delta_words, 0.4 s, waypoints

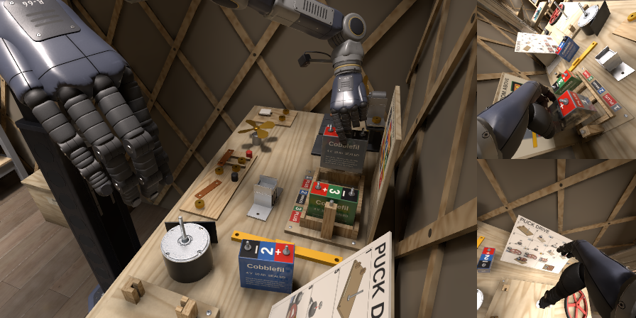R -122 158 244, 1 100 0, 78 0 -63, 96, tips 15 -12 123, 21 106 124, 4 106 125, -13 107 122, -28 104 102. L 237 394 651, 23 97 -9, 36 0 93, 23, tips 14 -22 124, 15 -75 125, 6 -45 63, -10 -43 56, -22 -41 51. Base. Camera 574, -3 57 82, 100 5 0

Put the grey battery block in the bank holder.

R left 1 up 1 away 1 L left 1 down 26 near 1 tipnear 1 cw 1 close 15t504457481i507547478m500500500r500500500l500500500 B500500500
